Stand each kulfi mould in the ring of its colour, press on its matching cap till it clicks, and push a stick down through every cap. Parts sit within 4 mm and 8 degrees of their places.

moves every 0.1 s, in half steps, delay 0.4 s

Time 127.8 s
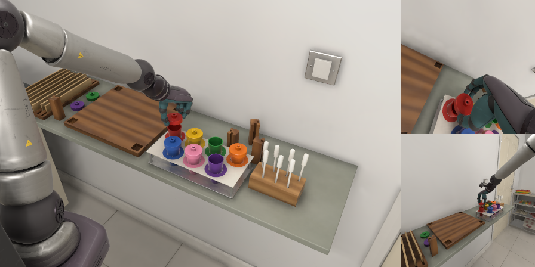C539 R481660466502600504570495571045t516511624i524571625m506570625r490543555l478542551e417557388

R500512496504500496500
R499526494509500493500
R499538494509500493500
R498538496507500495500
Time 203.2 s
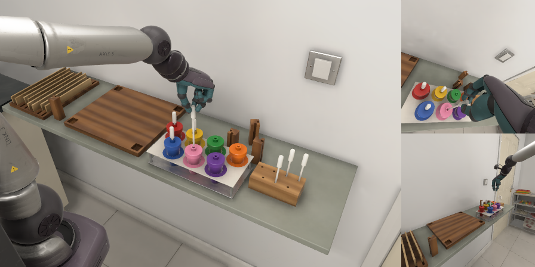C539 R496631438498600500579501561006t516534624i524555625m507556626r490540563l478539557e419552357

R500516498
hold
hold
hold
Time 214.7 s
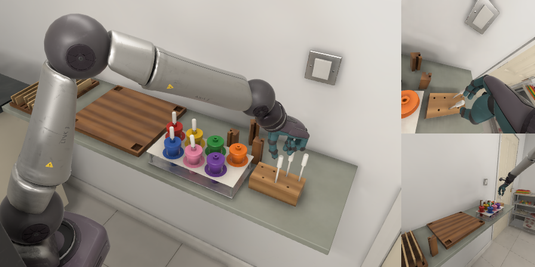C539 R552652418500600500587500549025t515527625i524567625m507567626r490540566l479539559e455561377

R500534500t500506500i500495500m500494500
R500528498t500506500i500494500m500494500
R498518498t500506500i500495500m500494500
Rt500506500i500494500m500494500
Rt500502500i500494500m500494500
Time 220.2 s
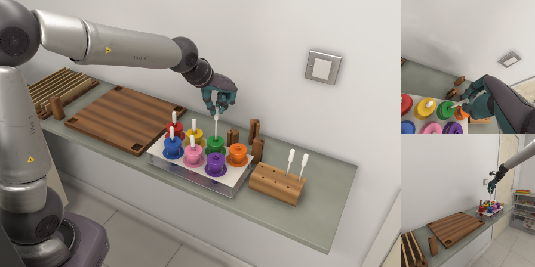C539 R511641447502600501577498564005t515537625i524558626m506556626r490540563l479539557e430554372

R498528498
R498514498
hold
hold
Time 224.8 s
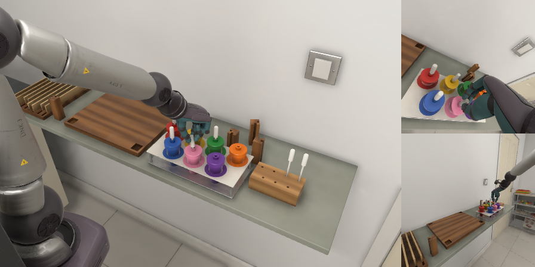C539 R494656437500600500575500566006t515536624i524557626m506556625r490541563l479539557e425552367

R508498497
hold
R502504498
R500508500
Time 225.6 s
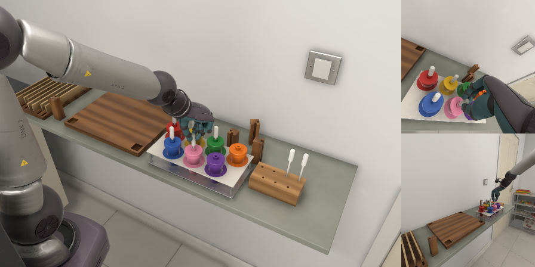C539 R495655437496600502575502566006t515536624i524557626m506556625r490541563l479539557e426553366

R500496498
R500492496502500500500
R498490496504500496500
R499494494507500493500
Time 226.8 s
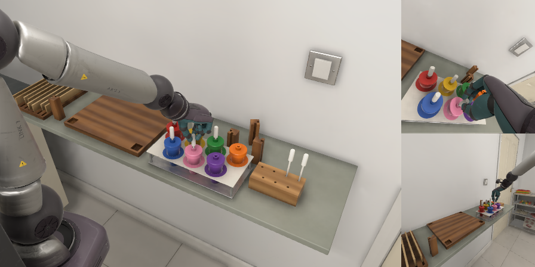C539 R495655437499600505575497566006t515536624i524557626m506556625r490541563l479539557e425552365

Rt500502499r500500499
Rt500501500i500499500m500499500r500500499
Rt500499500i500501500m500501500r500500501
Rt500497500i500503500m500504500r500500501
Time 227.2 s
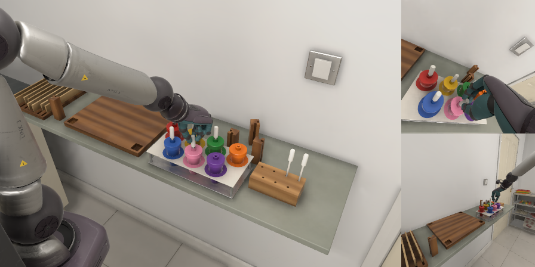C539 R495656437499600505575497566006t515536624i524557626m506556625r490541563l479539557e426552366

Rt500495500i500506500m500506500
Rt500491500i500510500m500511500r500500501l500500501
Rt500494500i500507500m500507500r500500502l500500502
hold
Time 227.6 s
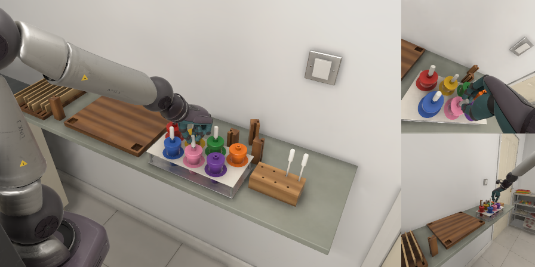C539 R495656437499600505575497566007t515535625i524558626m506557625r490541563l479539557e426552366

Rt500499500l500500502
hold
R500496500r500499501
R500478498
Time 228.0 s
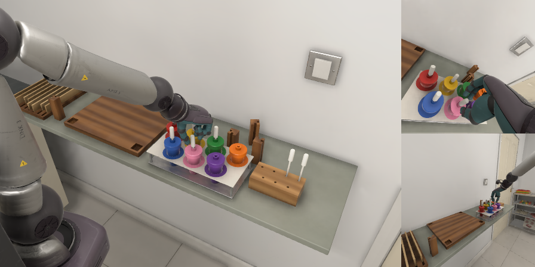C539 R495656437499600505575497566025t515527624i524567626m506567625r490541565l479539558e426552366

R506458499
R529444493500502500500
R558444488500504500500
R592462481498510500500
R615482477498514500500
R629498475498516500500
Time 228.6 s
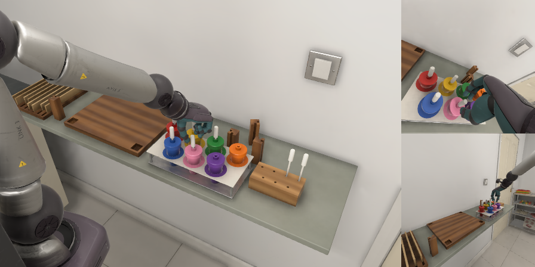C539 R495654437499600505575497566025t515527624i524567626m506567625r490540566l478539560e424552364

R636504471498518500500
R636504471496520500500
R636504471496522500500
R633504473496520500500
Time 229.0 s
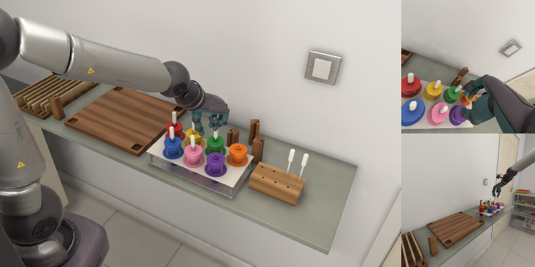C539 R505647435499600505577498564025t515527624i524567626m506567625r490540566l478539560e427553367

R634506471496520500500
R631506473496518500500
R623506474496514500500
R595516479498510498500
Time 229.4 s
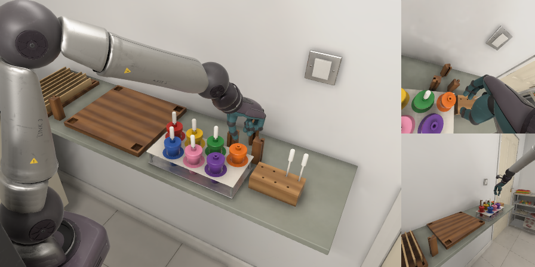C539 R531647430499600503584499554025t515527624i524567626m506567625r490540566l478539560e439556375

R562526484
R529522491500504498500
R511512495
hold
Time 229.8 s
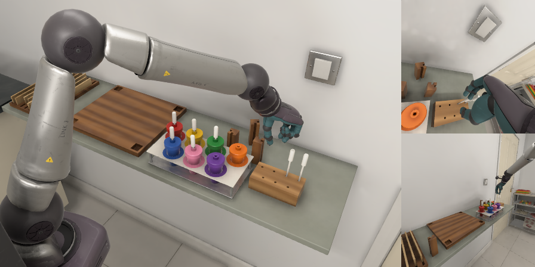C539 R553648426499600500589501545025t515527624i524567626m506567625r490540566l478539560e453563383

hold
hold
hold
hold
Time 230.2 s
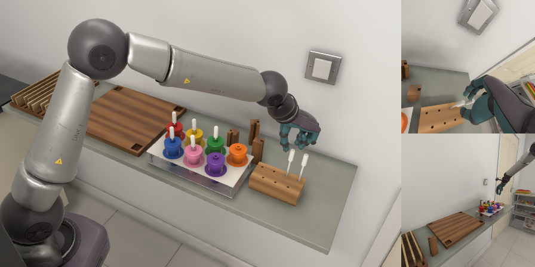C539 R561652424499600500591501543025t515527624i524567626m506567625r490540566l478539560e460566385

R496498500
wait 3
R498510498t500506500i500493500m500495500
R498522498
R498530498i500493500m500495500
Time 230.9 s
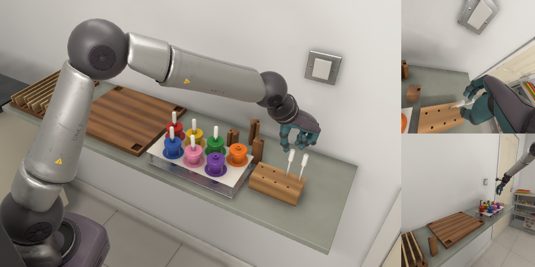C539 R561652424500600500591500542025t515527624i524567626m506567625r490540566l478539560e460566385

R498526498t500505500i500493500m500495500
R498516498t500505500i500493500m500495500
Rt500505500i500492499m500494500
Rm500494500
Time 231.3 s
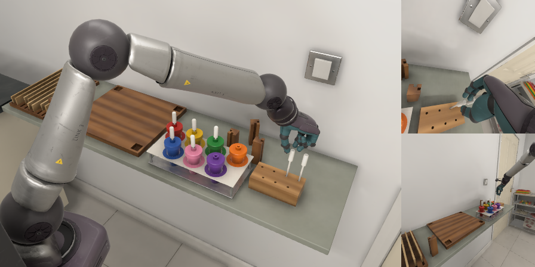C539 R561654424500600500591500542015t515532625i524561626m506562625r490540566l478539560e460567385

Rt500504499i499497499m500499499r500500499l501500499
Ri499499499r500501498l501500498
R498496500
R498476498r500501498l500500498
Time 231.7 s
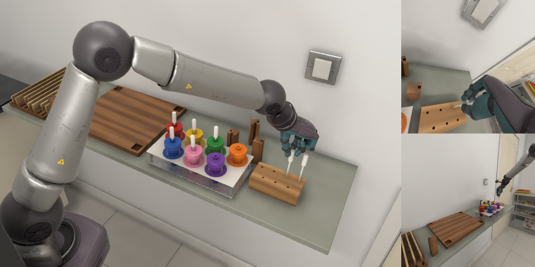C539 R561657424500600500591500542005t515535625i524554626m507557626r490540566l478539560e461567385

R498452498
R494426497
R482412498500498498500
R445418503500494498500
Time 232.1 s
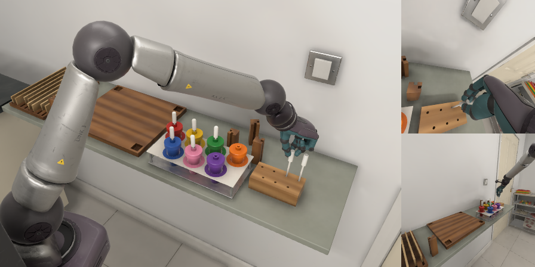C539 R561657424500600500591501542005t515536625i524554626m507558625r490541564l479539558e461567385

R407430507502490498500
R375444508502488498500
R363450506502486498500
R359454508500484498500
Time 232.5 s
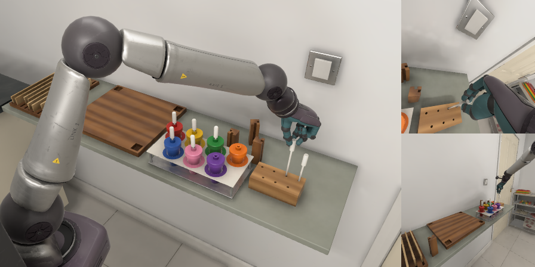C539 R560646424500600500590500543005t515536625i524554626m507558625r490541563l479539557e458565384

R360454508500484498500
R362456508500484498500
R371462507500486500500
R395482506500490500500
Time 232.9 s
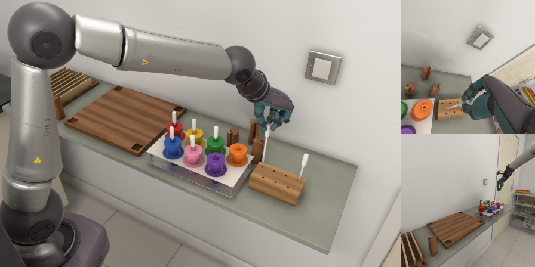C539 R543637426501600501588498548005t515536625i524554626m507558625r490541563l479539557e442557377

R427502503
R460510502
hold
hold
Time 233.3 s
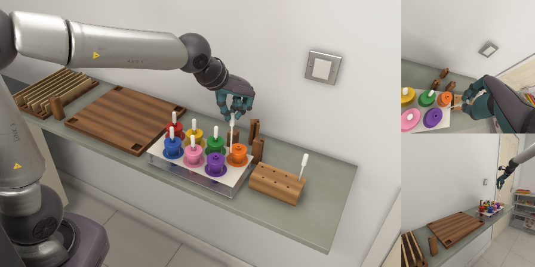C539 R518629428503600501583497556005t515536625i524554626m507558625r490541563l479539557e426552365

hold
R500500498
hold
hold
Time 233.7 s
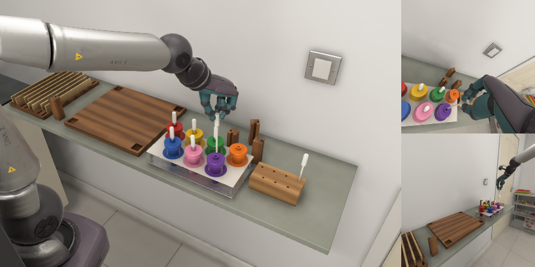C539 R510630428503600501582497557005t515536625i524554626m507558625r490541563l479539557e421552359

hold
R502500498
Rt501503499m500497499r500500499
R502500498
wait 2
R502506502496500504500
R504510504491500505500
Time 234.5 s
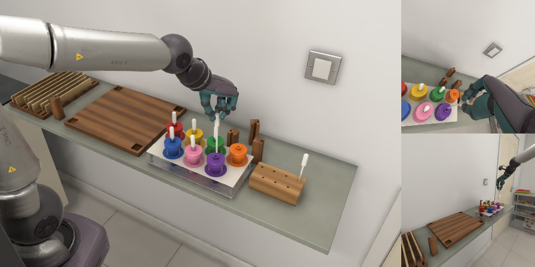C539 R511631428503600501582497558005t515536625i524554626m507558625r490541563l479539557e421552360

R503512506
R502510504
R500510500
R500510498
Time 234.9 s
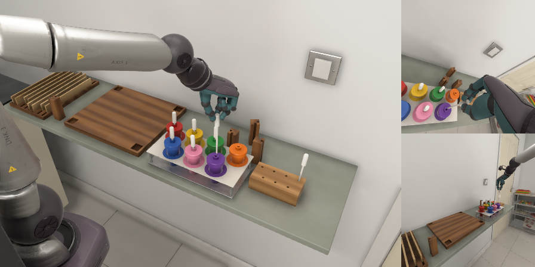C539 R511631428502600500582498558005t515536625i524554626m507557625r490541563l479539557e421552360

R498514498
R500516498
hold
hold
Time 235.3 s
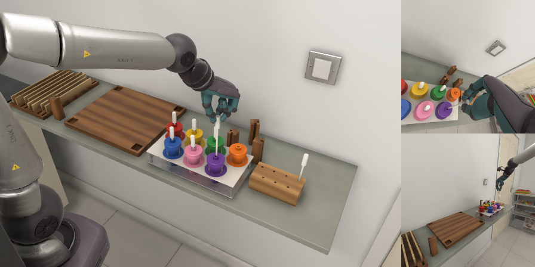C539 R511633429500600497582501558005t515536625i524554626m507557625r490541563l479539557e423552362

hold
hold
R498516500
R498534500
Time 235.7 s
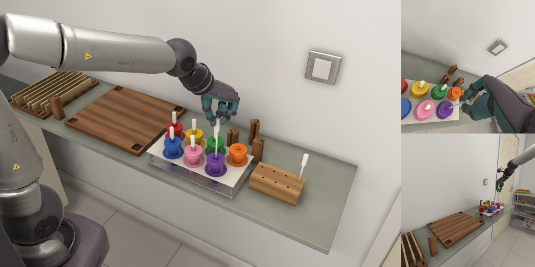C539 R511635429500600497582501558005t515536625i524554626m507557625r490541563l479539557e423552363

R498556500
R498570498
R498580498
R498580498
R500566498500500498500
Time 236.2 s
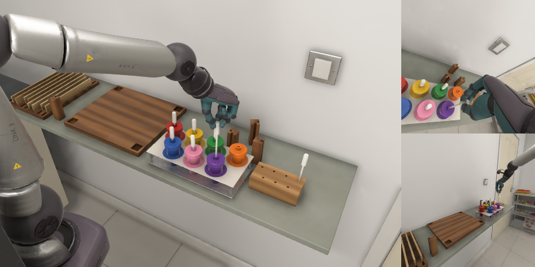C539 R511639429500600497582501558005t515536625i524554626m507557625r490541563l479539557e424552364

R500550498
R500530498
R498514498
hold
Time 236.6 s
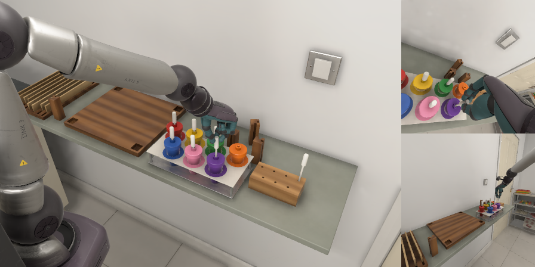C539 R511652429500600497582501558005t515536625i524554626m507557625r490541563l479539557e428553368

hold
hold
Rt500502500i500499500m500499500
Rt500499500i500500501m500500501
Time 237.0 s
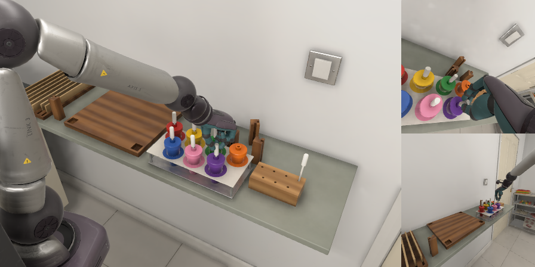C539 R511656429501600497582500558005t515536625i524554625m507557625r490541563l479539557e430553371

Rt500498500i500502500m500502500
Rt500496500i500504500m500504500
Rt500490500i501511499m500511500r500500501l500500501
Rt500493500i500513500m500508500r500500502l500500502
Ri499509500
Ri499503500r500500502l500500502
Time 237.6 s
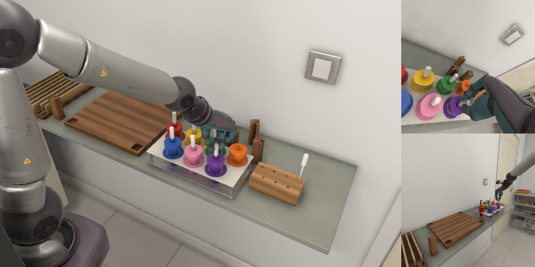C539 R511657429501600497582501558008t515534625i524555626m507558625r490541563l479539557e430554371

hold
Rr500499501
R500488500t500501500
R500470498
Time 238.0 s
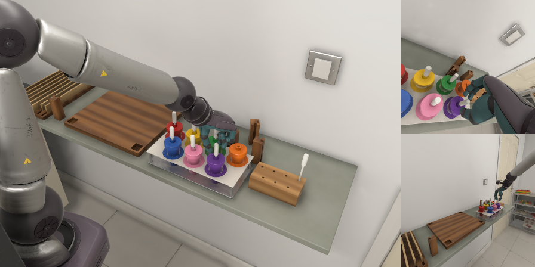C539 R511657429501600497582501558025t515526625i524567626m507567625r490541564l479539558e430554371

R489452505500498500500
R469442513502494500500
R443452526502488502500
R420472538504484502500
R420498538504484502500
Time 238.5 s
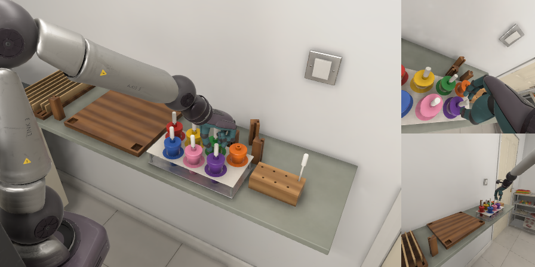C539 R511655429501600497582501558025t515527625i524567625m507567625r491540566l478539560e430553371

R437518530504488502500
R462524516502492500500
R483518508
R494510501
